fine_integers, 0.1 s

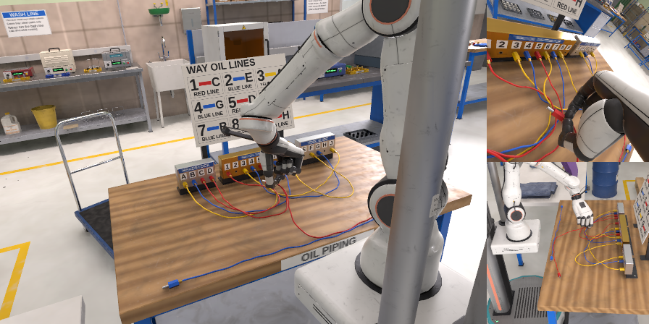R 498 20 79, -2 2 -100, 47 -88 -2, 0, tips 25 57 154, 26 77 157, 9 64 89, -14 61 80, -31 59 73. Base. Camera -306 532 590, 82 -41 -41, -47 -88 -6
49825,2047,7864,-30293,-7513,166,0,2479,5716,15423,2622,7669,15653,927,6379,8923,-1424,6142,7974,-3138,5884,7271,0,0,0

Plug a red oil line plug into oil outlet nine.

51715,-3113,7799,-30953,-5276,216,37,2584,6453,15019,2731,6940,15232,923,6388,8968,-1449,6139,7963,-3051,5879,7328,-3,0,0
